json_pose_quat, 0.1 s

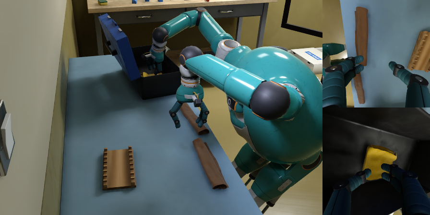R 391 -468 86, 6 -41 -91, 32 -86 41, 22, tips 0 -20 145, 12 19 147, -12 19 147. L 397 170 170, 0 0 -100, 100 -1 0, 57, tips 0 38 146, 12 -37 147, -12 -36 147. Base. Camera 688 1076 788, -18 -84 -51, -98 21 0
{"right": {"position": [0.391, -0.468, 0.086], "rotation": [0.212, 0.963, 0.165, -0.005], "gripper": 0.022, "thumb": [0.000, -0.020, 0.145], "index": [0.012, 0.019, 0.147], "middle": [-0.012, 0.019, 0.147]}, "left": {"position": [0.397, 0.170, 0.170], "rotation": [0.000, 0.711, 0.703, -0.002], "gripper": 0.057, "thumb": [0.000, 0.038, 0.146], "index": [0.012, -0.037, 0.147], "middle": [-0.012, -0.036, 0.147]}, "base": [0.000, 0.000, 0.000]}

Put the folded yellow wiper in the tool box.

{"right": {"position": [0.392, -0.474, 0.097], "rotation": [0.169, 0.958, 0.230, -0.015], "index": [0.012, 0.020, 0.147]}, "left": {"middle": [-0.012, -0.036, 0.146]}}
